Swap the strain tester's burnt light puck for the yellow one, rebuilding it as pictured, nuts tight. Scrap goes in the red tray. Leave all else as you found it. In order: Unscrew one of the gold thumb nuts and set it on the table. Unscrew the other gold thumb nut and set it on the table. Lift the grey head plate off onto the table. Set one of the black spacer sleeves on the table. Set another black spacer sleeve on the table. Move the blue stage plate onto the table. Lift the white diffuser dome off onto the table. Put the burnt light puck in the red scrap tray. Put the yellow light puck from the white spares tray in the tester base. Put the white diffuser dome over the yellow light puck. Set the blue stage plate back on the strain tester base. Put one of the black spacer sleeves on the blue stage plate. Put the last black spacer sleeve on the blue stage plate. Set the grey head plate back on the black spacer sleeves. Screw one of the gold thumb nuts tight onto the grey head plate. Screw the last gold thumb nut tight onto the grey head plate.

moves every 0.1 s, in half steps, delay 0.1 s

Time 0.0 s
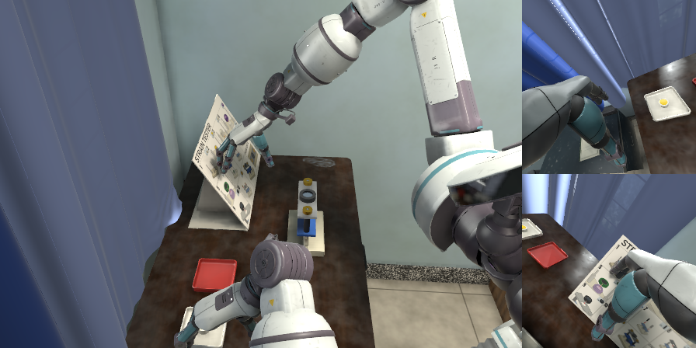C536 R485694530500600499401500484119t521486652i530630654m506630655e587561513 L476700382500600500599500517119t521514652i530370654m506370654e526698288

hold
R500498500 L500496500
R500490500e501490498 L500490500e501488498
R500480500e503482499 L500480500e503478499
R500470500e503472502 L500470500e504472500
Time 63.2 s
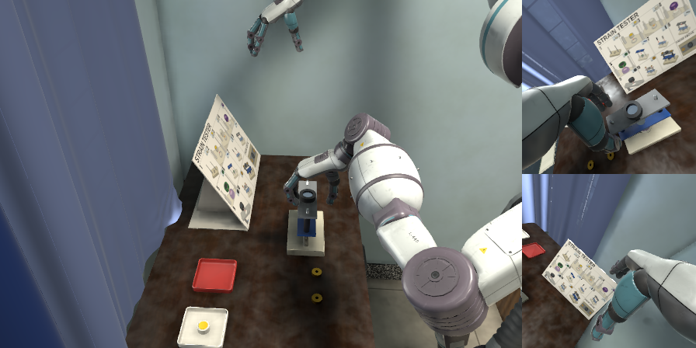C536 R510626590500600500401500484119t521486652i530630654m506630655e614495574 L530695492499600500600501492071t521488653i534397655m509397654e571649374

L496500549t500497500i500502500m500502500
L497500528t500499500i500499500m500499500
L499500511t500500499
Lt500501500m500499500
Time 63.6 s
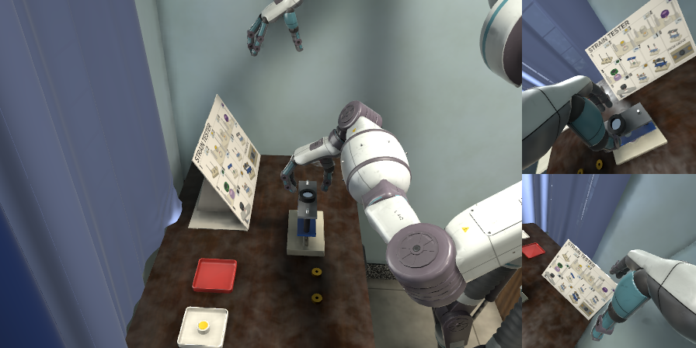C536 R510626590500600500401500484119t521486652i530630654m506630655e614495574 L529695504499600500600501493067t521486653i533399655m509398655e569649387

Lt500501500
hold
hold
L502512499
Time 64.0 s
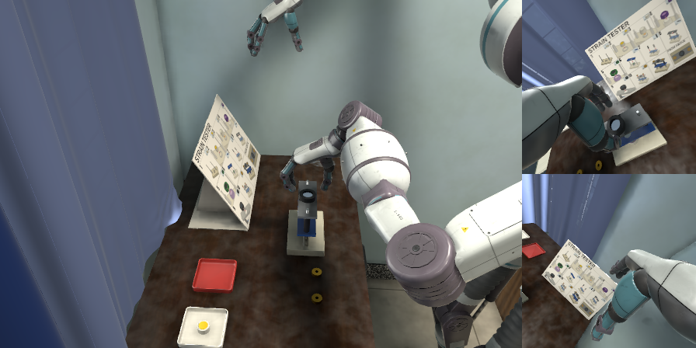C536 R510626590500600500401500484119t521486652i530630654m506630655e614495574 L529694504499600500600501493069t521487653i534398655m509397654e569649387

L502526499500502500500
L502540499
L500542500t500498500i500502500m500502500e508514498
L499538498t500495500i500505500m500505500e506510498
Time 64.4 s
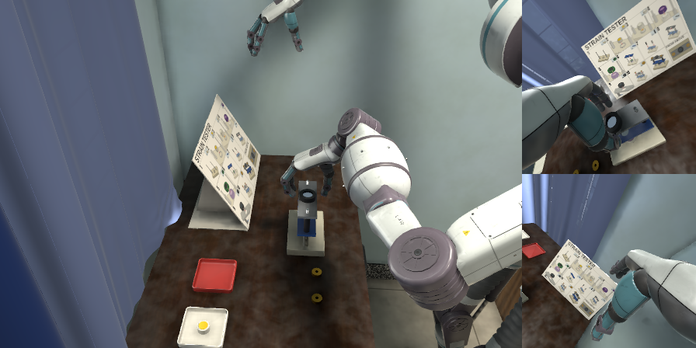C536 R510626590500600500401500484119t521486652i530630654m506630655e614495574 L529701504499600500600501492069t521487653i534398655m509397654e570652386

L498526499501500502500t500495500m500505500
L500514500t500495500i500505500m500505500
Lt500496500i500505500m500505500
Lt500496500i500505500m500505500
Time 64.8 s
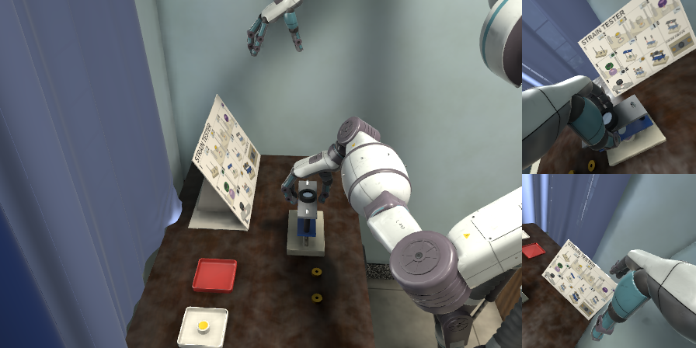C536 R510626590500600500401500484119t521486652i530630654m506630655e614495574 L529706504498600500600502492058t521481653i534403655m509403655e572654386

Lt500496500i500505500m500505500
Lt500496500i500501500m500505500
Lt500500499i500501500m500501500
Lt500494499i500504499m500503499
Lt501488498i499507499m500506498
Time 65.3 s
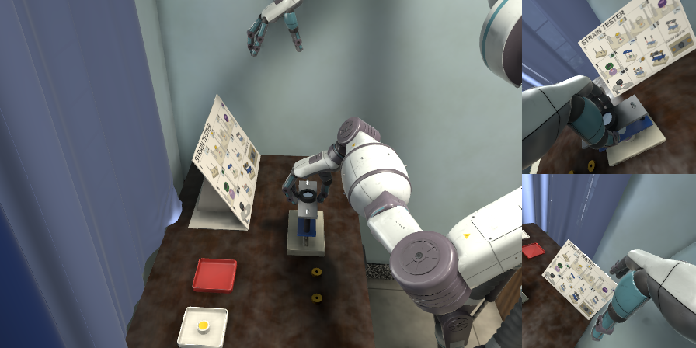C536 R510626590500600500401500484119t521486652i530630654m506630655e614495574 L529706504498600500600502492052t521479653i534407655m509407655e572654386

L500498500t501484498i499509499m500508498
L500484500i499508499
L500466500t501484498i499509499m500509498
L502446499
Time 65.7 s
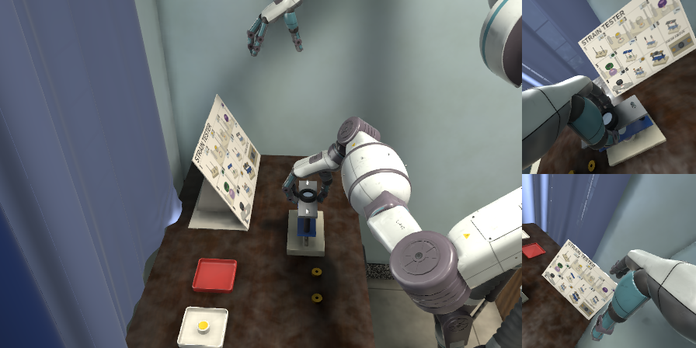C536 R510626590500600500401500484119t521486652i530630654m506630655e614495574 L529705504498600500600502492049t522477653i533408655m509408654e571653386

L502436491e484472494
L502446467e488472468
L502466437e501482440
L505488414e516492417
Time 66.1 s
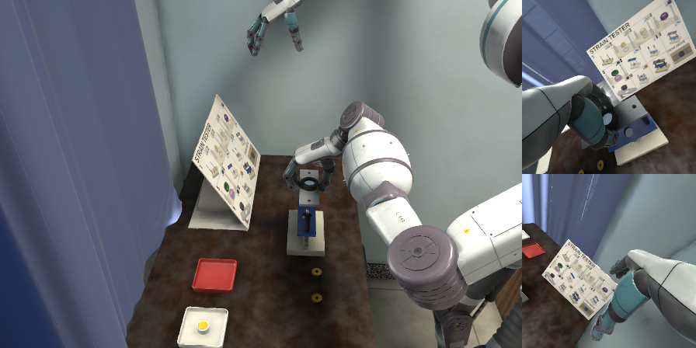C536 R510626591500600500401500484119t521486652i530630654m506630655e614495574 L529693501498600500600502492049t522478653i533408655m509408654e569648383

L504500402e525494405
L505506398e530494401
L506510397e536492400
L506518401e541492405
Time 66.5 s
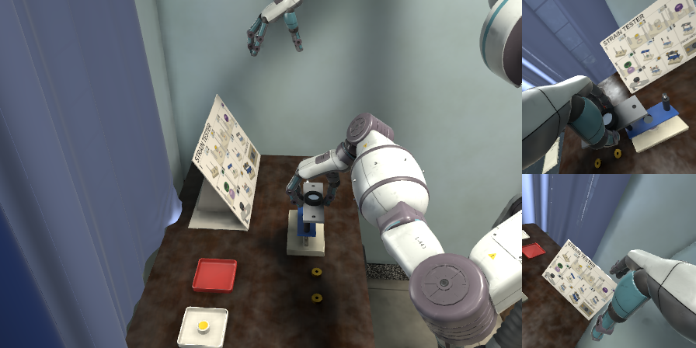C536 R510626590500600500401500484119t521486652i530630654m506630655e614496574 L530692481498600500600502492049t522478653i533408655m509408654e574647363

L505530408e547496411
L504554420e549508427
L502574437e546516445
L502590458e541526467
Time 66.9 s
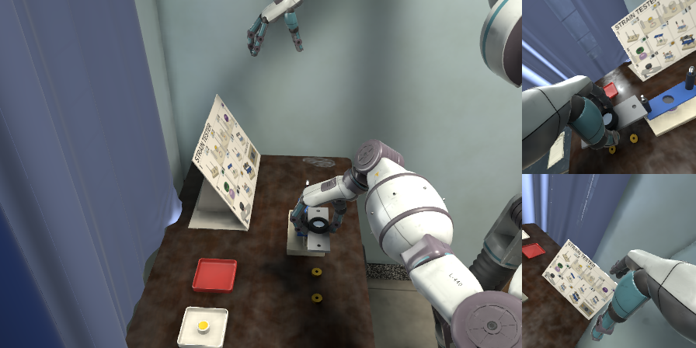C536 R510626590500600500401500484119t521486652i530630654m506630655e614496574 L532699461498600500600502492049t522478653i533408655m509408654e584647345

L500594475e535532485
L501598481e531532494
L500592485e528532497
L501582489e523530502
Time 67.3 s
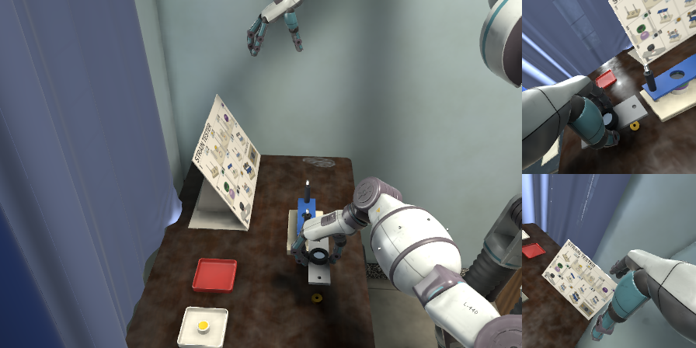C536 R510626590500600500401500484119t521486652i530630654m506630655e614495574 L532719454499600500600501492049t522478653i533408655m509408654e592653340

L501572496e520526505
L499552498e514520507
L500536500t501487498i500506499m499506499e510514506
L501520502t500496500i500502500m500502500
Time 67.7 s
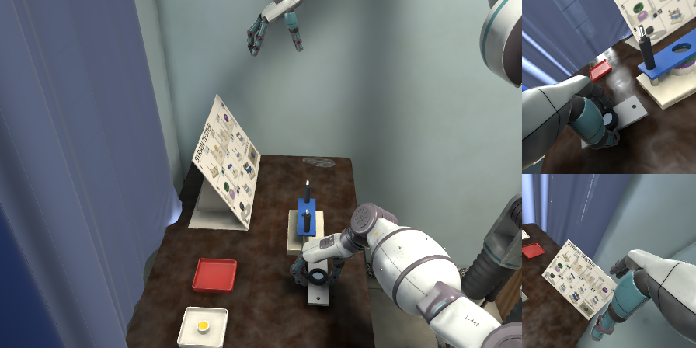C536 R510626590500600500401500484119t521486652i530630654m506630655e614495574 L532734452498600500600502492049t522478653i533408655m509408654e596658341

L500508500t500501500i500499500m500499500
hold
Lt500501500i500499500m500499500
Li500499500m500499500
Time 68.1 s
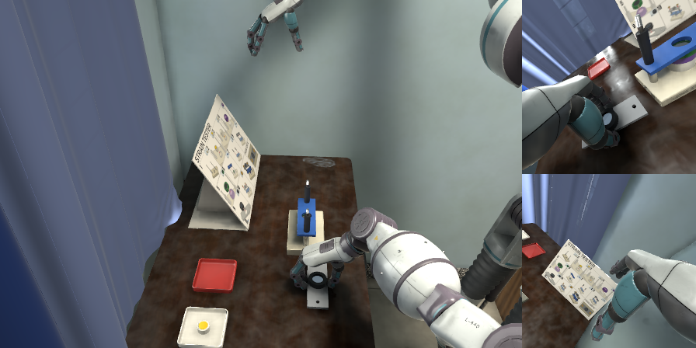C536 R510626590500600500401500484119t521486652i530630654m506630655e614495574 L532737452498600500600502492052t521479653i534407655m509407655e597659342

Lt500503500i500497500m500497500
Lt500506500i500492500m500493500
Lm500493500
hold
Lt500501500
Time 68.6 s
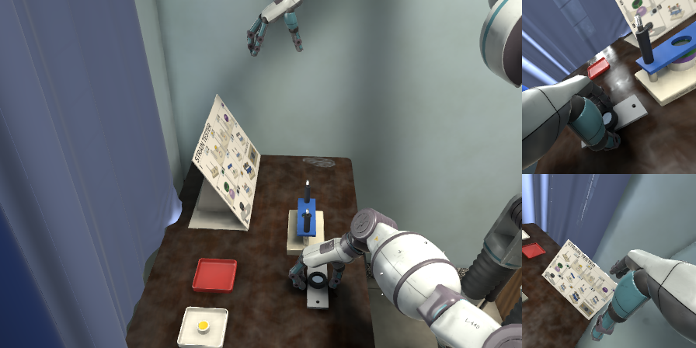C536 R510626590500600500401500484119t521486652i530630654m506630655e614495574 L532737452498600500600502492064t521484653i534400655m509400655e597660342

L500496500
L500482500
L500464500
L501444502e485476491
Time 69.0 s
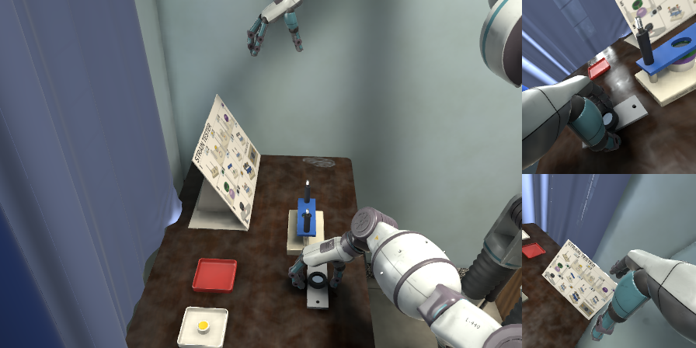C536 R510626590500600500401500484119t521486652i530630654m506630655e614495574 L532736452498600500600502492066t521485653i534399655m509399655e597659341

L500428506t500498500i500502500m500502500e478470493
L497418521t500494500i500505500m500506500e469472506
L500418541t500491500i500508500m500509500e463480524
L499416558t500489500i500510500m500511500e455482541
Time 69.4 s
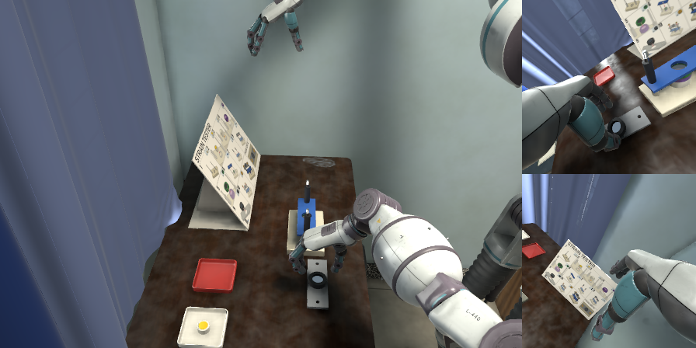C536 R510626590500600500401500484119t521486652i530630654m506630655e614495574 L532721454498600500600502492063t521483653i534400655m509401655e593654340

L499416566t500489500i500511500m500511500e451482552
L501422574t500490500m500506500e451486564
L500432579t500497500i500506500m500506500e449488573
L498448589t500497500i500505500e452494585
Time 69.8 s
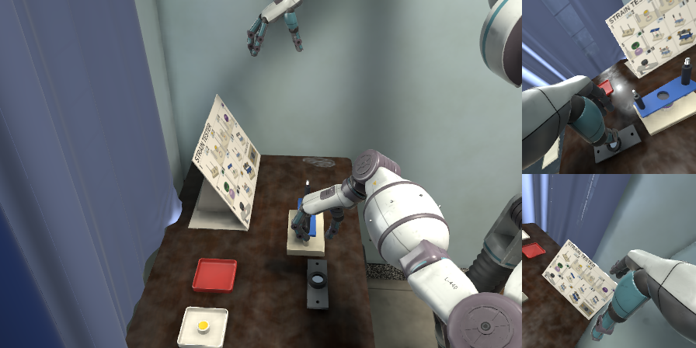C536 R510626590500600500401500484119t521486652i530630654m506630655e614495574 L532703468498600500600502492037t521471653i534413655m509413655e583651351

L498462598t500499499i500503499m500502499e457498596
L498478604t501493499i500505499m500504499e462502601
L498494606t500498500i500501500m500501500e471506603
L500500605t500497500i500502500m500502500e478508605
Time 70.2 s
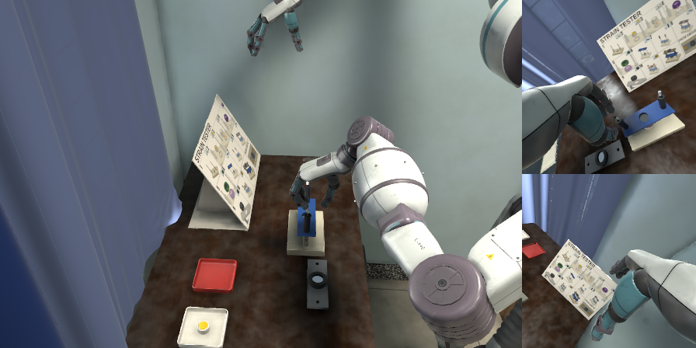C536 R510626590500600500401500484119t521486652i530630654m506630655e614495574 L531695488498600500600502492029t521467653i534418654m509417654e573650371

L498496604t500502500i500498500m500499500e483502602
L500500595t500501500i500499500e489502594
L501500582e494500580
L501500560e497500559
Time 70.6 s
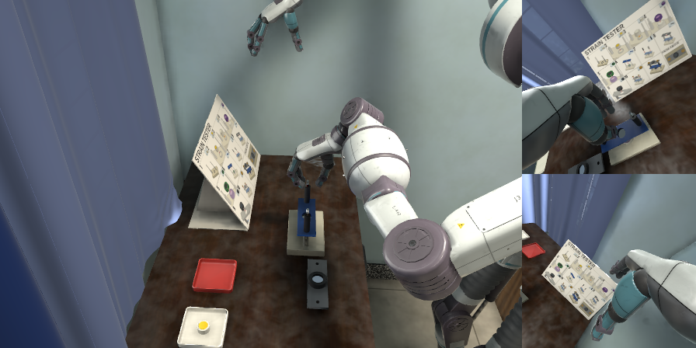C536 R510626590500600500401500484119t521486652i530630654m506630655e614495574 L531695510499600500600501492028t522466653i534418654m509418654e569651393

L500500539e497500536
L499500519
hold
L499498498
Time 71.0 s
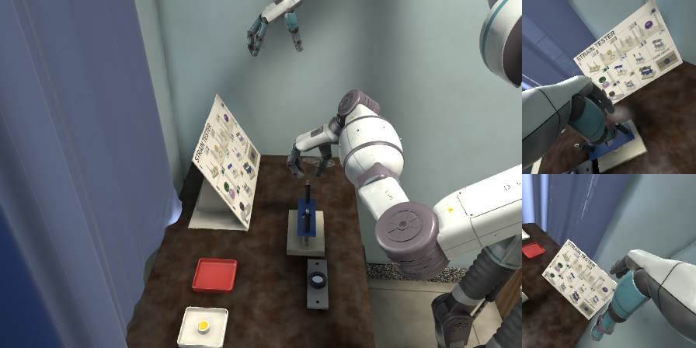C536 R510626590500600500401500484119t521486652i530630654m506630655e614496574 L531695520499600500600501492028t521466653i534418655m509418654e568651403

hold
hold
hold
L502516499
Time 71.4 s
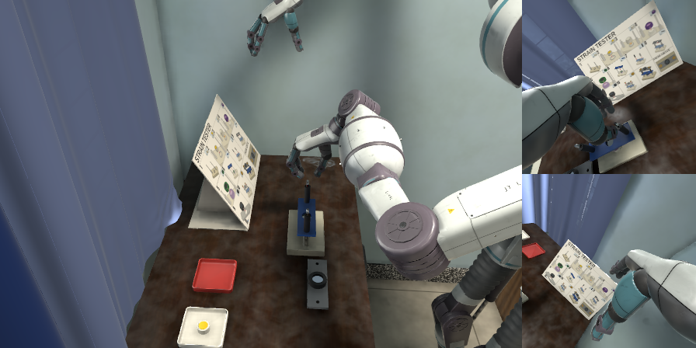C536 R510626590500600500401500484119t521486652i530630654m506630655e614495574 L531694520498600500600502492028t521466653i534418655m509417654e568651402

L502534499
L502554499
L500566500e516522498
L500572500e516522498
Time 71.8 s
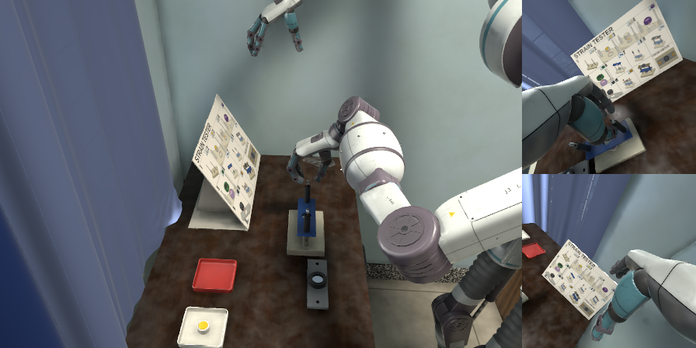C536 R510626590500600500401500484119t521486652i530630654m506630655e614495574 L531701520498600500600502492028t521466653i534418655m509417654e570654402

L500568500t500499500i500502500m500501500e516524498
L500554500t500496500i500505500m500504500e514522498
L499536498i500505500e510514499
L500518500t500496500i500505500m500505500
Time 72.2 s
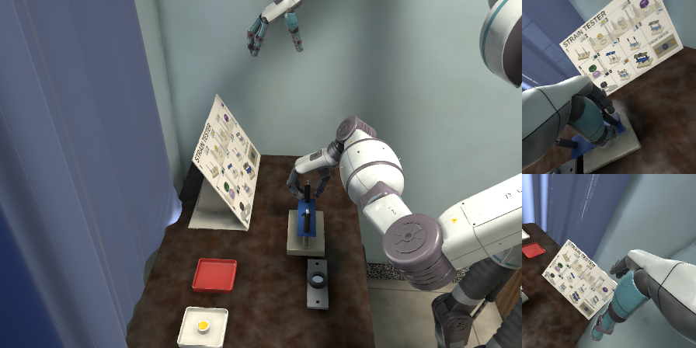C536 R510626590500600500401500484119t521486652i530630654m506630655e614496574 L531715520498600500600502492026t522465653i534420655m509419654e573658402

Lt500497500i500505500m500505500
L500502500t500497500i500505500m500505500
Lt500497500i500505500m500505500
Lt500497500i500501500m500505500
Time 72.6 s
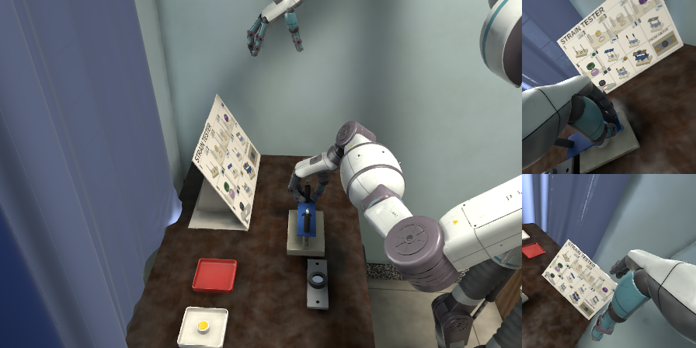C536 R510626590500600500401500484119t521486652i530630654m506630655e614495574 L531718520498600500600502492015t522461653i534426655m509425654e574659402

Lt500496500m500499500
Lm500499500
Lt500499499i500503499m500502499
Lt500496498i499505498m499506498
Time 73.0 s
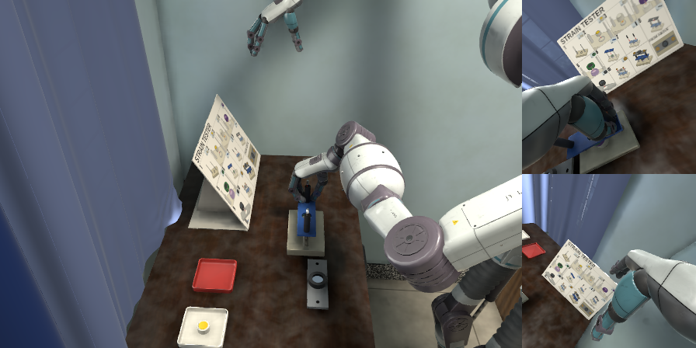C536 R510626590500600500401500484119t521486652i530630654m506630655e614495574 L531718520498600500600502492011t522458653i534426655m509426655e574659402

Lt500492498i499507498m499508498
Lt500492498
Lt500490497i499506498m500505498
Lt500493498i499505499m500504498
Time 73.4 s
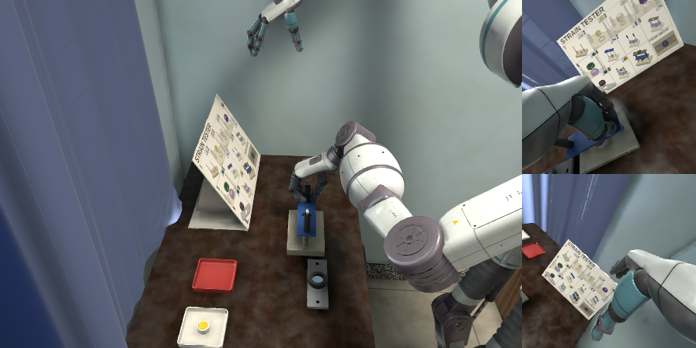C536 R510626590500600500401500484119t521486652i530630654m506630655e614495574 L531718520498600500600502492008t522457653i534428654m509429654e574659402

L502498499
L502484499
L500466500t501492498
L500450500t501491498i498506498m500505498
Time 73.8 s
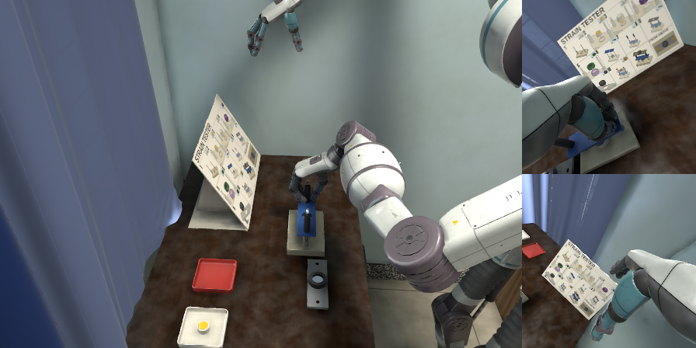C536 R510626590500600500401500484119t521486652i530630654m506630655e614495574 L531717520498600500600502492008t522456653i534428655m509429654e574659402

L502444499t500493498i499505498m500504498e483476498
L502442499499500498500e482474501
L500440500e484476502
L500440500t501492498i498507498m500506498e486476502
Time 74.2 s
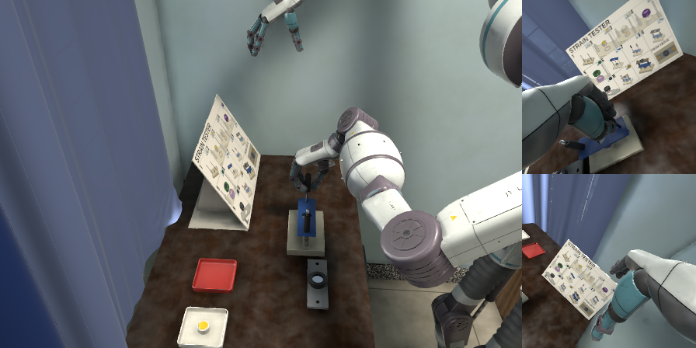C536 R510626590500600500401500484119t521486652i530630654m506630655e614495574 L531705520498600500600502492008t522456653i534428655m509428654e571655402

L501442498e485476500
L495448483
L487460464
L474478441t501489497i499505498
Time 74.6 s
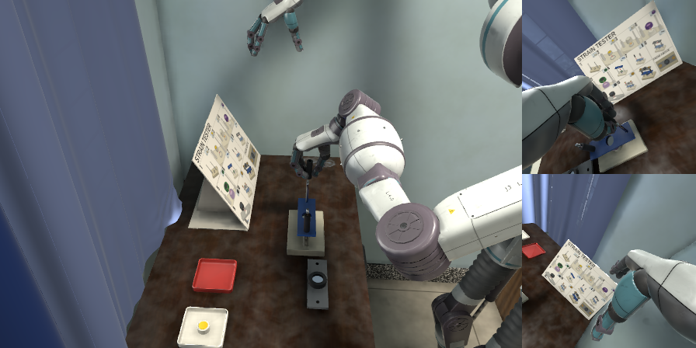C536 R510626590500600500401500484119t521486652i530630654m506630655e614495574 L531693519498600500600502492008t522458653i534429655m509430654e568650401

L467496420t501490497m500504498e501490423
L461506405t501489497e505490408
L457506399t501490497e510490404
L459510399e517492405
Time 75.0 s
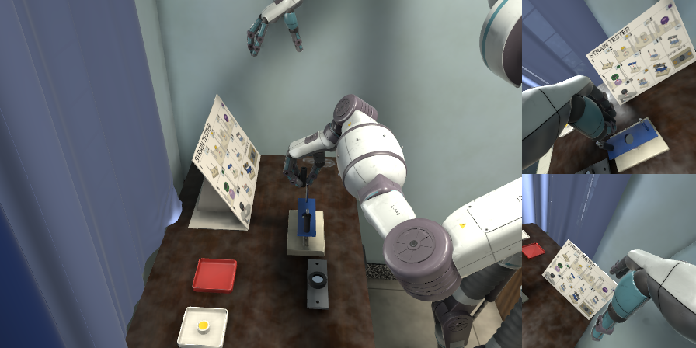C536 R510626590500600500401500484119t521486652i530630654m506630655e614495574 L524691502498600500600502492008t522457653i534429654m509429654e568648385

L462512400e520490408
L463524404t501489497i499506498m499505498e526494415
L462540409t501490497e529502422
L467560420t501491497i499505498e533510436
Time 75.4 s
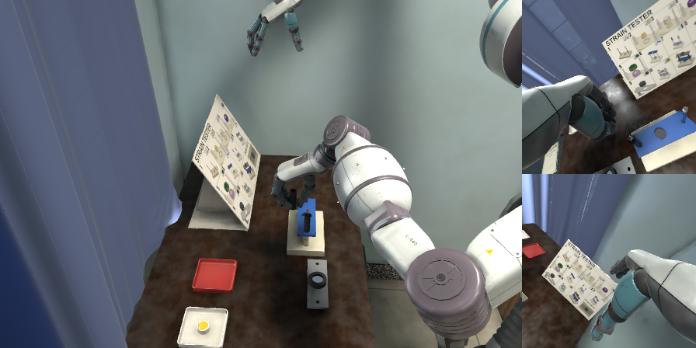C536 R510626590500600500401500484119t521486652i530630654m506630655e614495574 L516694481499600500600501492008t522457653i534429655m509429654e573646366

L472576431m500504498e534518448
L474584439t501490497i499506498m500505498e535520458
L477590442e535524466
L480590447t501489497e534524473
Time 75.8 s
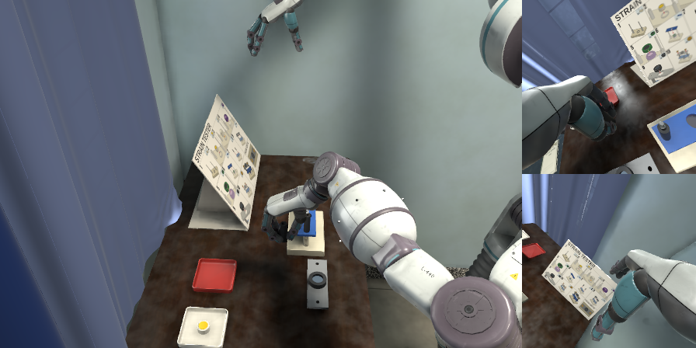C536 R510626590500600500401500484119t521486652i530630654m506630655e614496574 L510709465499600500600501492007t522457653i534429654m509429654e580649354

L481588451t501487497i498507498m500506498e529524478
L484584463t501487496e526524487
L490578478e520526499
L496558491m499507497e514522507
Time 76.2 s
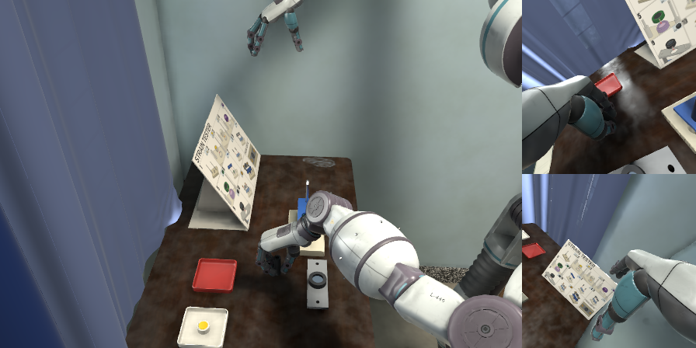C536 R510626590500600500401500484119t521486652i530630654m506630655e614496574 L506728454499600500600501492007t522456653i534429655m509429655e586654350

L499540498e510516506
L500522500t501490497i498507498m500506497
Lt501492498i498506498m500504498
hold
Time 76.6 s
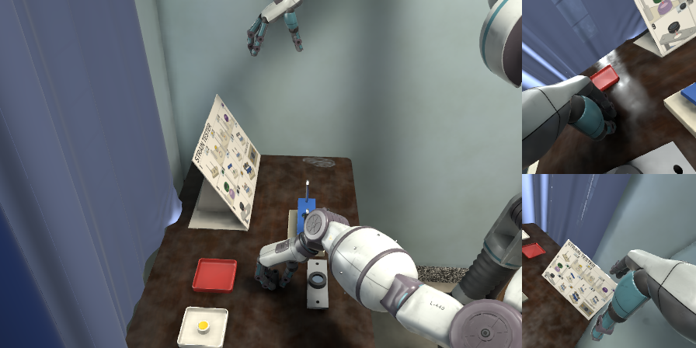C536 R510626590500600500401500484119t521486652i530630654m506630655e614495574 L505738453499600500600501492007t521456653i534429655m509430655e588658352

hold
Li499505498
Lt501492498
L500500500t501497499i500502499m500501499
Lt500501500i500499500m500499500
hold
Lt500501500i499499500m500499500
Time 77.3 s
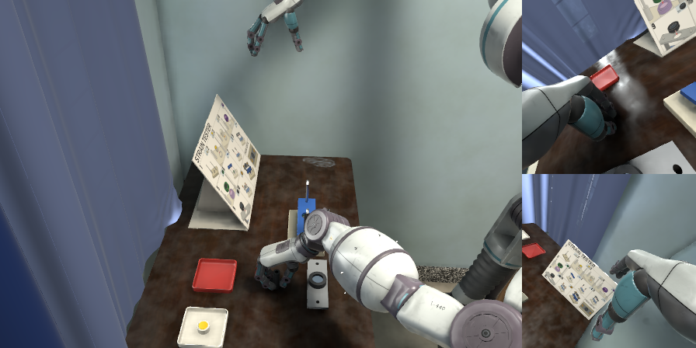C536 R510626590500600500401500484119t521486652i530630654m506630655e614495574 L505738453499600500600501492009t521458653i534429655m509429654e588658352

Lt500501500m500499500
Lt500503500i500497500m500497500
Lt500507500i500492500m500491500
L500498500t500509500i500489500m500488500
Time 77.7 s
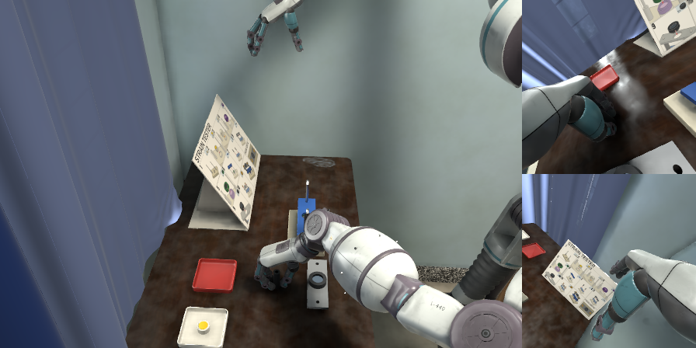C536 R510626590500600500401500484119t521486652i530630654m506630655e614495574 L505738453499600500600501492013t521460653i533427655m509427654e588658352

L500484500t500506500i500492500m500492500
L500466500t500502500
L500444500
L502430501i500501500e485468483
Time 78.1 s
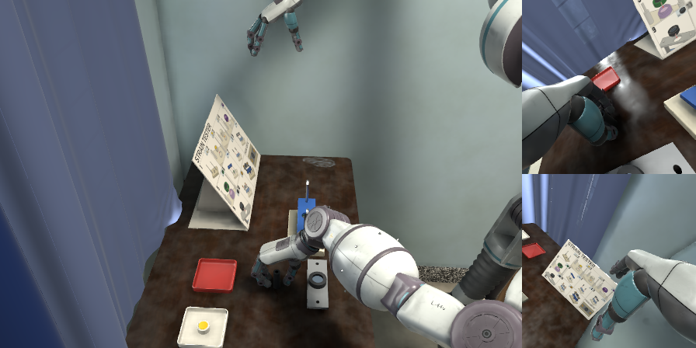C536 R510626590500600500401500484119t521486652i530630654m506630655e614495574 L505734453499600500600501492030t521467653i533417655m509417654e588657351

L503420505e482464486
L509416512e482466492
L523420531e481476505
L536426551e476484521
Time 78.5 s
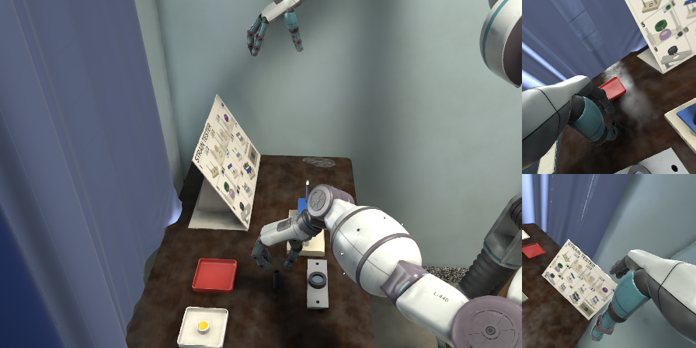C536 R510626590500600500401500484119t521486652i530630654m506630655e614495574 L506718454498600500600502492030t521467653i533417655m509417654e585650348

L543432563e473490532
L547434569e469492541
L550444574e472496551
L553456577e474502558
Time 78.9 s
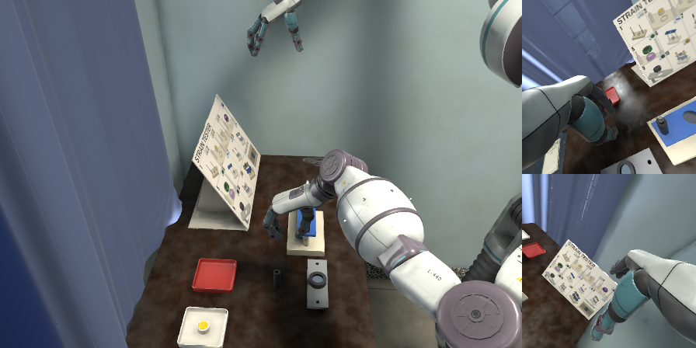C536 R510626590500600500401500484119t521486652i530630654m506630655e614495574 L515702467498600500600502492030t521467653i533418655m509417654e579648354

L550468574e476506560
L548484566e482510556
L536494551
L523496533
